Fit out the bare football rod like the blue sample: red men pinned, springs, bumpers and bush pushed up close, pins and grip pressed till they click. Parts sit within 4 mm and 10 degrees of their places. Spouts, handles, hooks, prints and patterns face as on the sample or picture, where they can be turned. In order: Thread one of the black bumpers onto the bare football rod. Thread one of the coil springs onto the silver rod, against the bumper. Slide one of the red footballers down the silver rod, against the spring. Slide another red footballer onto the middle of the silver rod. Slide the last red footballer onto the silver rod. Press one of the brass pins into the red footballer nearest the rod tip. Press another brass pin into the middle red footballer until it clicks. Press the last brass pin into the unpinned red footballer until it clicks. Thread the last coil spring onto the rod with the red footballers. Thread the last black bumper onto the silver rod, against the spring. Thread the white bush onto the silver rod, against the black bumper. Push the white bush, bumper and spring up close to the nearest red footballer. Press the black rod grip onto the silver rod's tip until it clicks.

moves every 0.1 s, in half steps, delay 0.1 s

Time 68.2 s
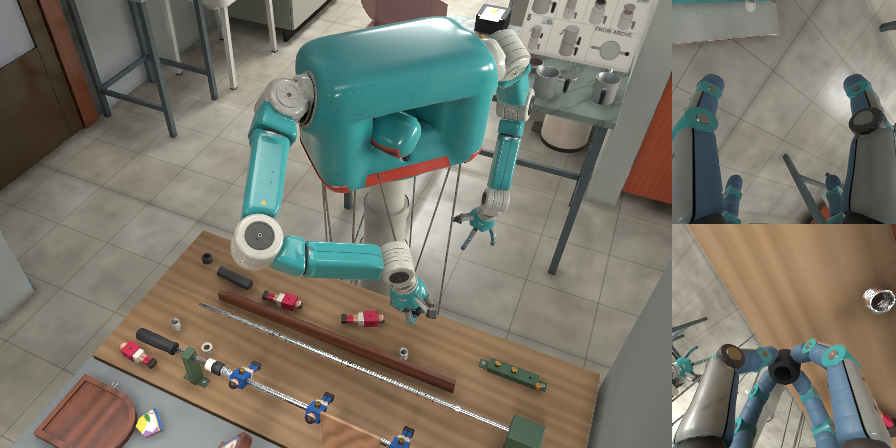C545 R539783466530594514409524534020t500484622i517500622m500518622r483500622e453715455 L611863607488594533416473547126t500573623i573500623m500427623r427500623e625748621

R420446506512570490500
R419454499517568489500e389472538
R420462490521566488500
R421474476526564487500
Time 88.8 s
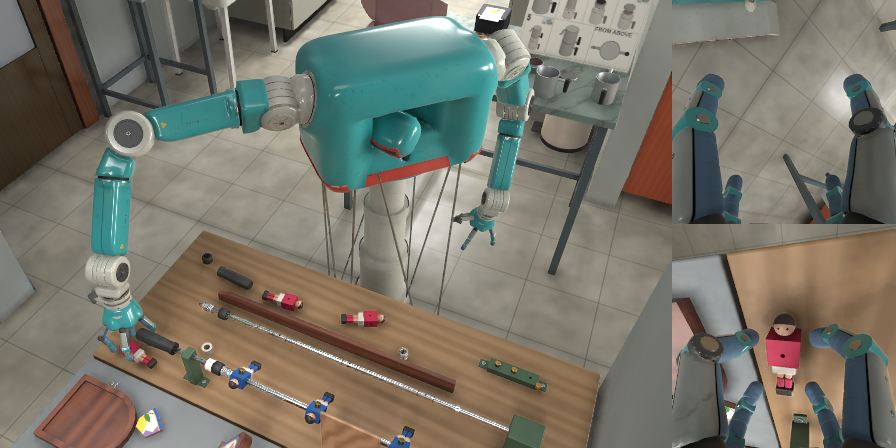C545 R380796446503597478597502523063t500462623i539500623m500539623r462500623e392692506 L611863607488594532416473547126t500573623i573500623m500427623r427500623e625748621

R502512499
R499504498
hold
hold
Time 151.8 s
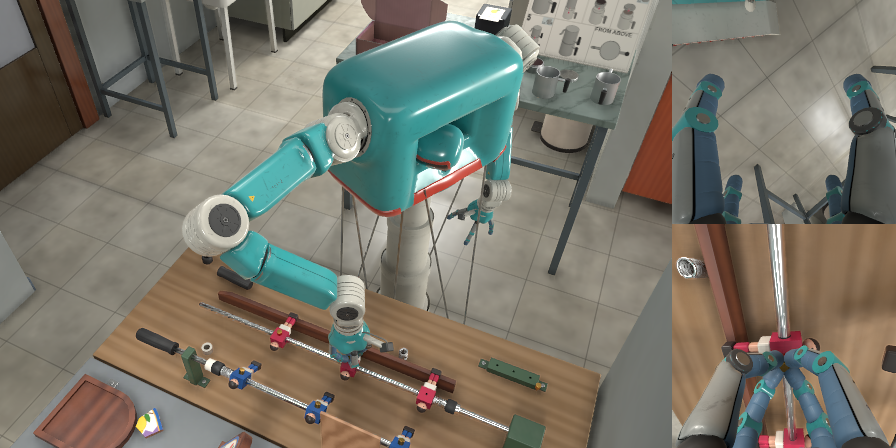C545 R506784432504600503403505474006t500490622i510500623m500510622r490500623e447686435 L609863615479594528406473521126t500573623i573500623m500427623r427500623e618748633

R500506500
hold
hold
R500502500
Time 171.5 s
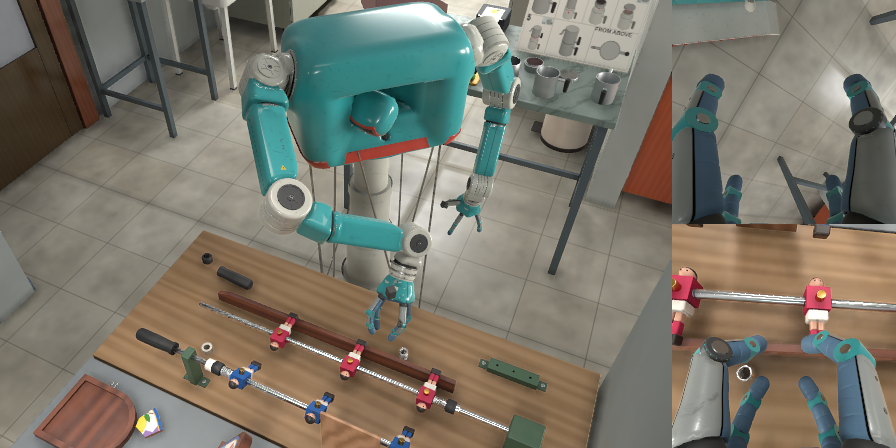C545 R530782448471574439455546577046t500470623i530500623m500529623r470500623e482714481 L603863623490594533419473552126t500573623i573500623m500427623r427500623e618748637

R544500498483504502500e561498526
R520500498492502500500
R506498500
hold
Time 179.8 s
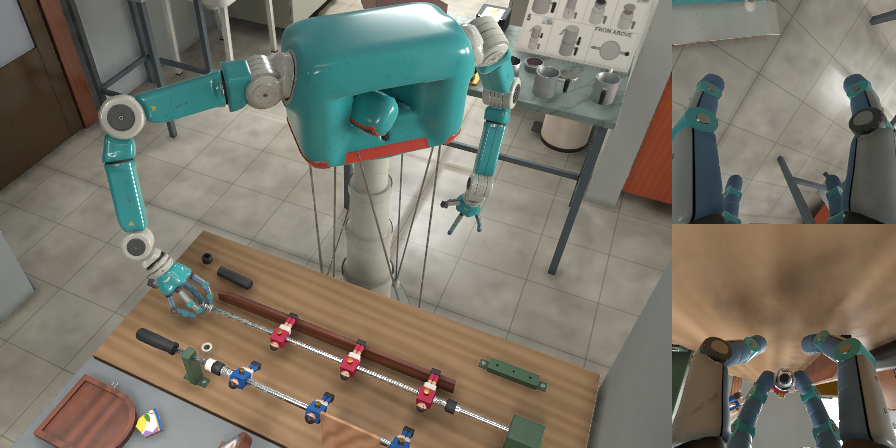C545 R415794474560574470577455545037t500470623i530500623m500521624r479500624e381693528 L603863624490594533419473552126t500573623i573500623m500427623r427500623e618748637

Rt500498500i502500500m500502500r498500500
R500496500t500496500i504500500m500503500r497500500
R500484500t500499500i501500500
R500472500t500502500i498500500
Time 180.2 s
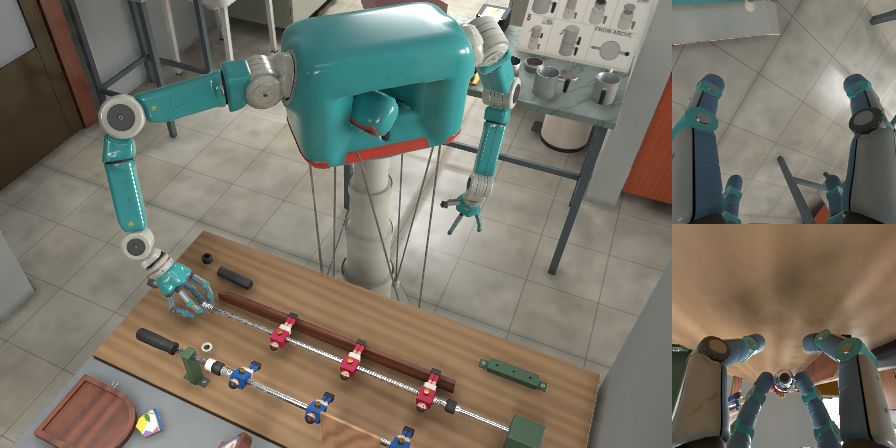C545 R415792474560574470577455545043t500468623i532500623m500524624r476500624e381692528 L603863624490594533419473552126t500573623i573500623m500427623r427500623e618748637

R500466500
R500468500i498500500m500507499r493500499
R500480500m500506499r494500499
Rr495500499
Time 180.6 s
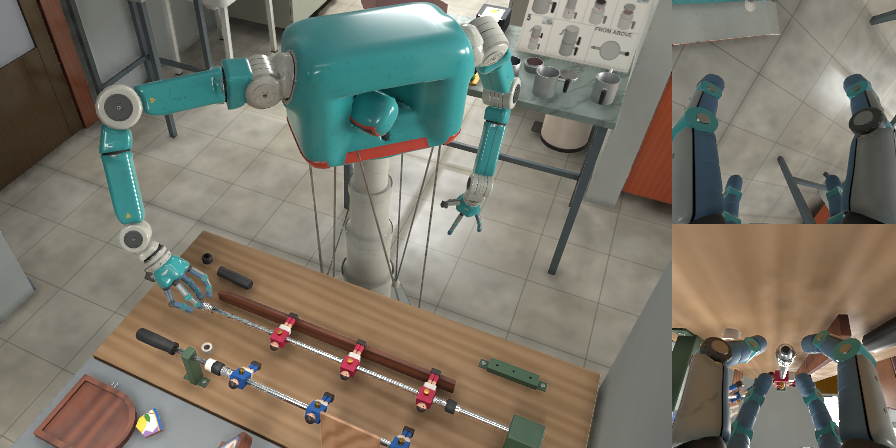C545 R415787474560574470577455545044t500470623i530500623m500528624r472500624e381686528 L603863624490594533419473552126t500573623i573500623m500427623r427500623e618748637

hold
hold
R499482525510498508500t500505500i496500500m500495500r505500500
R496466552519496518500i495500500
R493470570528496526500t500505500i495500500m500495500r505500500
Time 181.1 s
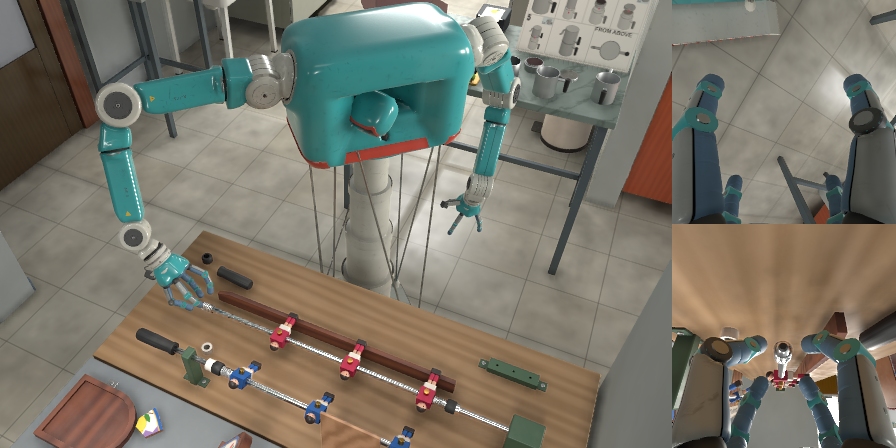C545 R414784480556579476580457543040t500474623i528500623m500527623r473500623e382678528 L603863623490594533419473552126t500573623i573500623m500427623r427500623e618748637

R494484583532496530500t500503499i495500499m500495499r505500499
R491496583532494530500t500508497i489500496m500489496r511500496
R493504579531494529500t500501500i499500500m500499500r501500500
R493510573530496527500t500499501
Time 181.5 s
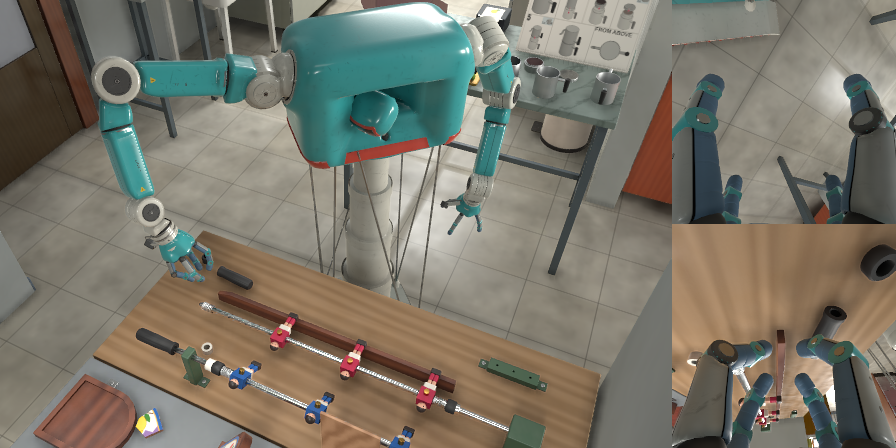C545 R413784498537593498587466537026t500480622i520500621m500519621r481500621e384668528 L603863624490594533419473552126t500573623i573500623m500427623r427500623e618748637

R492512577531496529500m500505502r495500502
R491512583534496532500
R492510569528496528500t500499500
R493508544519498518500
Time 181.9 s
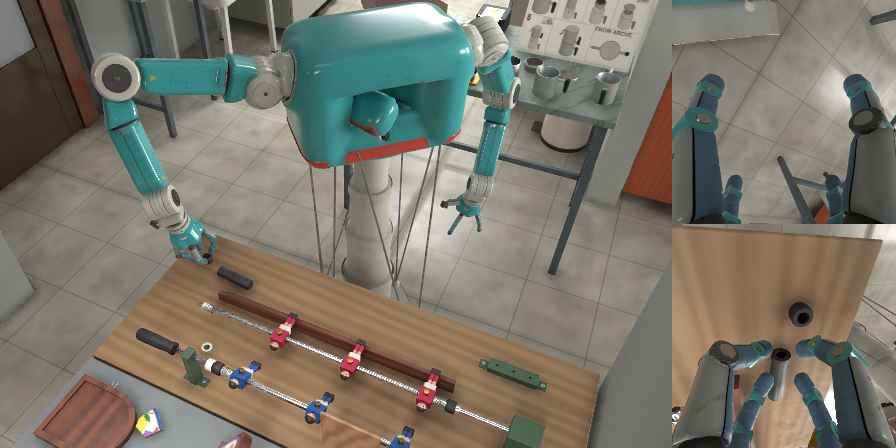C545 R411786514519596519591476533033t500477623i523500623m500524623r476500623e383669528 L603863624490594533419473552126t500573623i573500623m500427623r427500623e618748637

R495504521511498509500
R498500507
hold
hold
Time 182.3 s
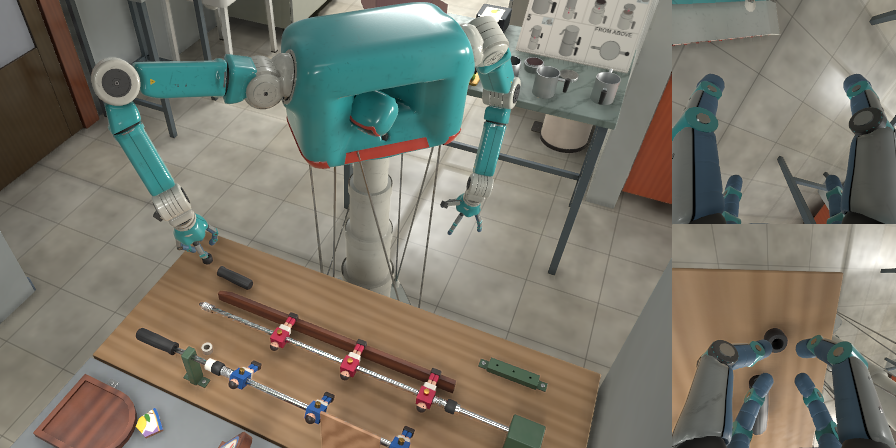C545 R410787518512596525592480532034t500476623i524500623m500524623r476500623e383671528 L603863624490594533419473552126t500573623i573500623m500427623r427500623e618748637

R501510501
R501522504
R501534504
R501542504
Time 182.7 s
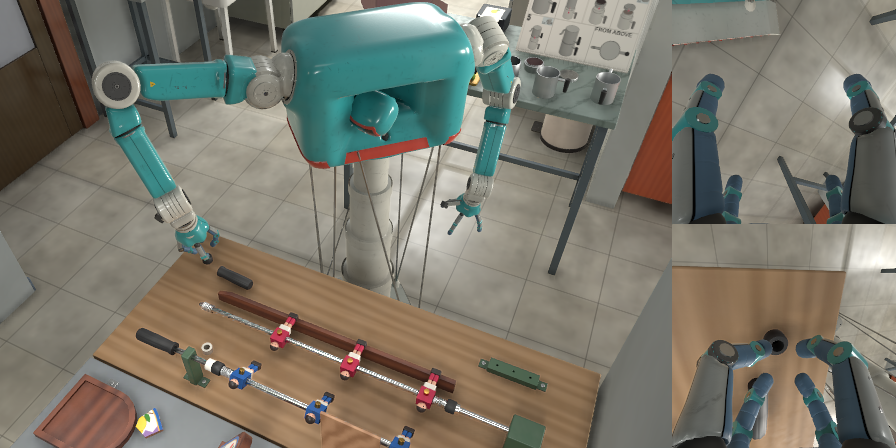C545 R411792518512596525592479532034t500476623i524500623m500524623r476500623e382675527 L603863624490594533419473552126t500573623i573500623m500427623r427500623e618748637

R501540504
R501530501
R501520501499502501500
R501512501
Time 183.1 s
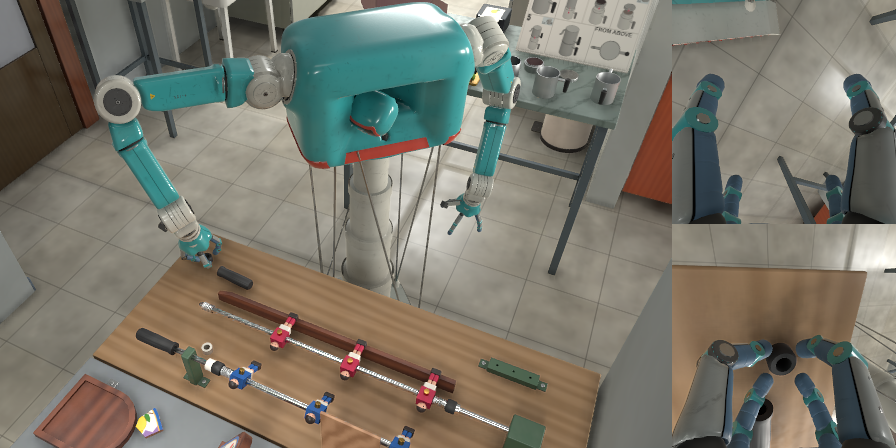C545 R411800519512596525593480532034t500476623i524500623m500524623r476500623e381683527 L603863624490594533419473552126t500573623i573500623m500427623r427500623e618748637

R500504500500500500500
hold
hold
R500498500
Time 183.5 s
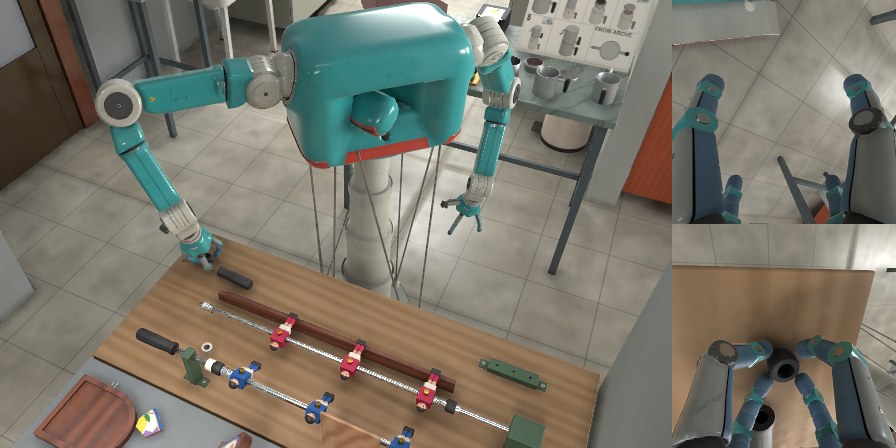C545 R411800519512596525593480532034t500477623i524500623m500524623r476500623e381684527 L603863624490594533419473552126t500573623i573500623m500427623r427500623e618748637

R500496500t500499501
hold
R500496500
Rt500499500
hold
Rt500505500i496500500m500496500r504500500
Ri495500500m500495500r505500500
Rt500506500m500495500r505500500
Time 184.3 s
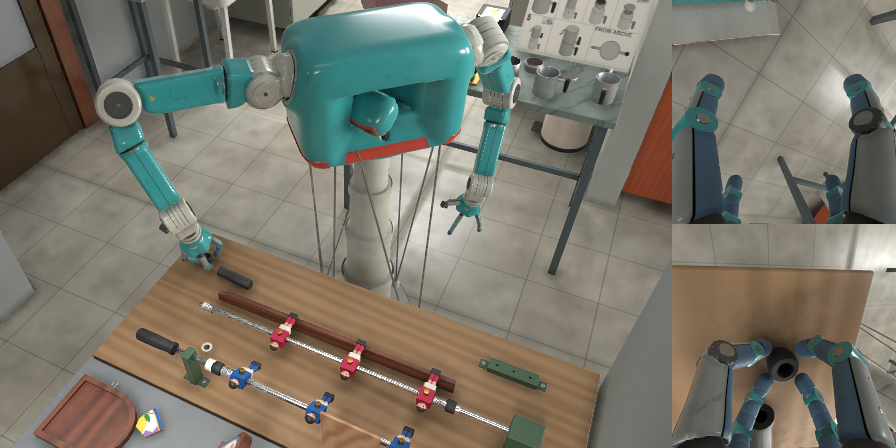C545 R411800519512596525593480532029t500479624i521500623m500522623r478500623e381683527 L603863624490594533419473552126t500573623i573500623m500427623r427500623e618748637

Rt500506500i495500500m500495500r505500500
Ri495500500m500497500r505500500
Rt500506497i493500497m500492496r508500497
Rt500516491i478500487m500476486r523500487
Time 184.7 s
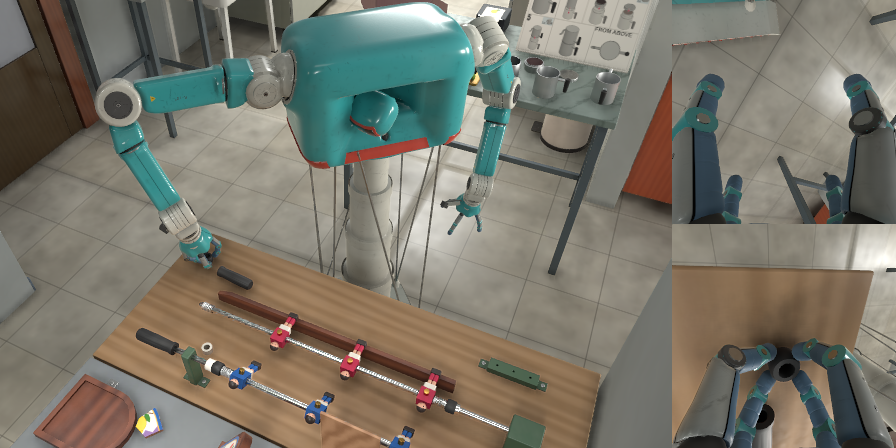C545 R411800519512596525593480532024t500482624i519500624m500520624r481500624e381683527 L603863624490594533419473552126t500573623i573500623m500427623r427500623e618748637

Rt500525483i466500475m500464474r534500474
Rt500527480i464500471m500463471r537500470
Rt500526481i465500473m500464472r536500471
Rt500526482r535500472
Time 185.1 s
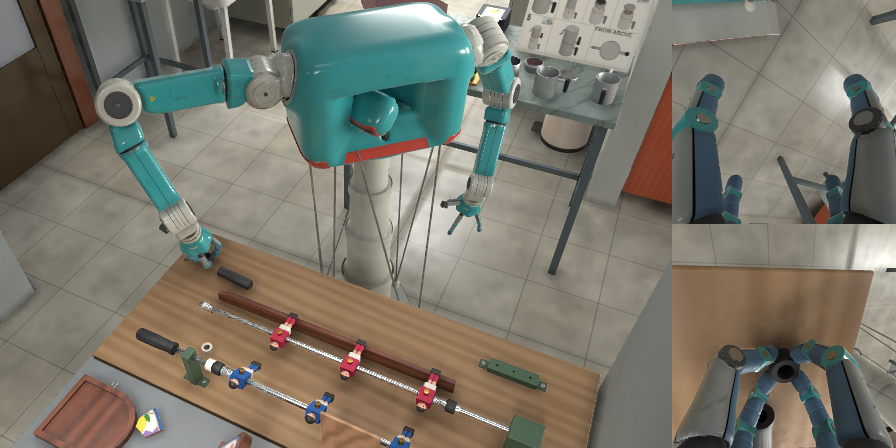C545 R411800519512596525593480532020t500484622i517500622m500518622r483500622e381683527 L603863624490594533419473552126t500573623i573500623m500427623r427500623e618748637

Ri466500474
Rt500525483
R500494500
R500482500
R499468496497498497500
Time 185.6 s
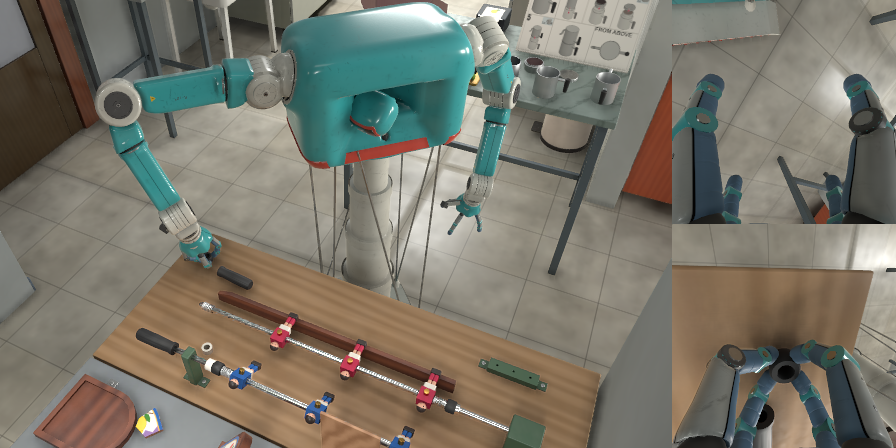C545 R411798519512596525593480532020t500484622i517500622m500518622r483500622e381682527 L603863624490594533419473552126t500573623i573500623m500427623r427500623e618748637

R496466487489488485500
R496474477482478474500
R493484474476474470500
R493492474475474472500
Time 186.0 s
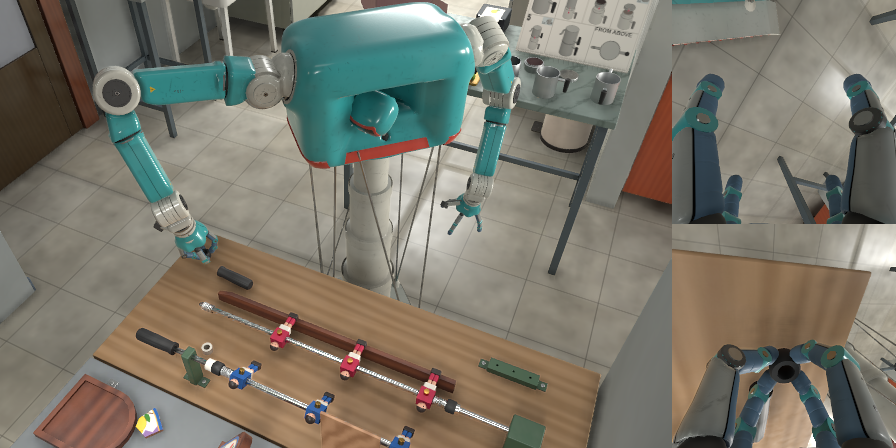C545 R410793515525596516583471547020t500484622i517500622m500518622r483500622e382674528 L603863624490594533419473552126t500573623i573500623m500427623r427500623e618748637

R494496476474476475500
R494498476473476476500
R494498476472474474500e492512518
R494498476469474474500e487524530
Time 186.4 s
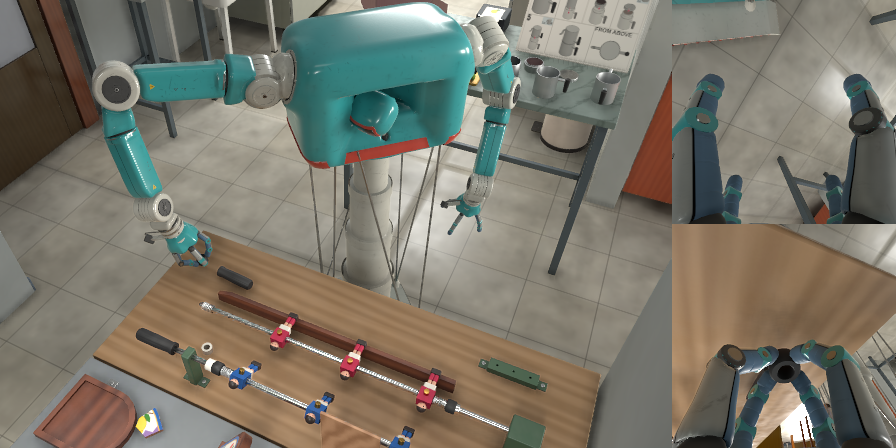C545 R409793510538592505569468565020t500484622i517500622m500518622r483500622e381675531 L603863624490594533419473552126t500573623i573500623m500427623r427500623e618748637

R493496471462472472500
R493496466454468469500
R494496460447468467500
R492496461444470470500
